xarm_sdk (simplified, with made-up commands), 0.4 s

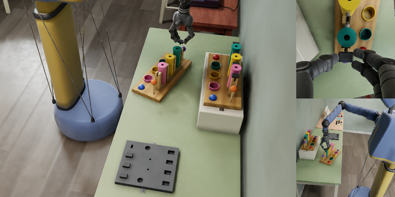R 719 -110 209, -1 0 -100, -97 25 1, 29, tips 0 -26 176, 15 26 178, -15 25 178. Base. Camera 998 -1731 1353, -20 68 -70, 96 28 1
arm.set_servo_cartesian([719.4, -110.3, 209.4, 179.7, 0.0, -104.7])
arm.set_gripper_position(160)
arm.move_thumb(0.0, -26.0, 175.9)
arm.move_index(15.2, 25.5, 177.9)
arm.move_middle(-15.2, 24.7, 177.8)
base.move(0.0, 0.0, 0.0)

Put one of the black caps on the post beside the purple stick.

arm.set_servo_cartesian([720.7, -107.7, 178.4, 179.4, -0.6, -105.2])
arm.set_gripper_position(77)
arm.move_thumb(0.0, -19.0, 173.9)
arm.move_index(15.2, 19.4, 176.5)
arm.move_middle(-15.2, 19.9, 176.3)
